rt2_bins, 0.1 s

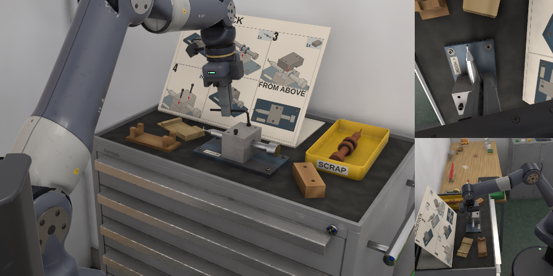R 501 -371 101, -5 -13 -99, 85 -53 3, 4. Base. Camera -567 -170 526, 90 -13 -42, -14 -99 2

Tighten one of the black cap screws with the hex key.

0 128 128 128 130 127 124 255 128 128 128
